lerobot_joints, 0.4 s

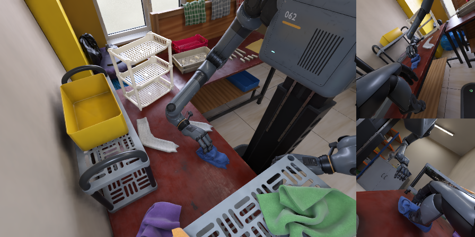R joints 7 28 -27 78 110 -82 -106, 357 -71 34, -17 64 -75, -18 72 67, 16, tips 17 30 124, 25 62 125, 6 63 125, -14 63 121. L joints -60 53 -32 125 -7 5 6, 158 177 57, 18 -17 -97, -69 68 -25, 52, tips 17 -12 124, 27 -81 124, 6 -81 124, -16 -82 121. Torso joints 756. Base. Camera 669 255 743, -30 -59 -75, -87 49 -3
{"right_j1.pos": 6.8, "right_j2.pos": 27.7, "right_j3.pos": -26.6, "right_j4.pos": 77.6, "right_j5.pos": 109.8, "right_j6.pos": -81.8, "right_j7.pos": -105.6, "right_grip.pos": 16, "right_thumb_x.pos": 16.7, "right_thumb_y.pos": 30.2, "right_thumb_z.pos": 123.7, "right_index_x.pos": 24.9, "right_index_y.pos": 62.3, "right_index_z.pos": 125.1, "right_middle_x.pos": 5.6, "right_middle_y.pos": 62.6, "right_middle_z.pos": 124.6, "right_ring_x.pos": -14.0, "right_ring_y.pos": 62.7, "right_ring_z.pos": 120.8, "left_j1.pos": -60.2, "left_j2.pos": 53.0, "left_j3.pos": -31.9, "left_j4.pos": 124.6, "left_j5.pos": -6.8, "left_j6.pos": 4.6, "left_j7.pos": 6.0, "left_grip.pos": 54, "left_thumb_x.pos": 17.0, "left_thumb_y.pos": -12.4, "left_thumb_z.pos": 123.6, "left_index_x.pos": 26.7, "left_index_y.pos": -80.9, "left_index_z.pos": 124.3, "left_middle_x.pos": 5.6, "left_middle_y.pos": -81.0, "left_middle_z.pos": 124.4, "left_ring_x.pos": -15.7, "left_ring_y.pos": -81.5, "left_ring_z.pos": 121.1, "t1.pos": 756.2, "forward.pos": 0.0, "left.pos": 0.0, "turn_left.pos": 0.0}

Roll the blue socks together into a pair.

{"right_j1.pos": 7.1, "right_j2.pos": 27.2, "right_j3.pos": -26.8, "right_j4.pos": 76.6, "right_j5.pos": 109.6, "right_j6.pos": -81.8, "right_j7.pos": -106.2, "right_grip.pos": 3, "right_thumb_x.pos": 17.7, "right_thumb_y.pos": 39.1, "right_thumb_z.pos": 121.2, "right_index_x.pos": 23.8, "right_index_y.pos": 54.2, "right_index_z.pos": 123.0, "right_middle_x.pos": 5.6, "right_middle_y.pos": 58.3, "right_middle_z.pos": 123.7, "right_ring_x.pos": -12.9, "right_ring_y.pos": 54.4, "right_ring_z.pos": 120.8, "left_j1.pos": -60.2, "left_j2.pos": 53.0, "left_j3.pos": -31.9, "left_j4.pos": 124.6, "left_j5.pos": -6.8, "left_j6.pos": 4.6, "left_j7.pos": 6.1, "left_grip.pos": 54, "left_thumb_x.pos": 17.1, "left_thumb_y.pos": -12.1, "left_thumb_z.pos": 123.5, "left_index_x.pos": 26.5, "left_index_y.pos": -81.0, "left_index_z.pos": 124.3, "left_middle_x.pos": 5.6, "left_middle_y.pos": -81.1, "left_middle_z.pos": 124.1, "left_ring_x.pos": -16.0, "left_ring_y.pos": -81.3, "left_ring_z.pos": 121.1, "t1.pos": 756.2, "forward.pos": 0.1, "left.pos": 0.0, "turn_left.pos": 0.0}
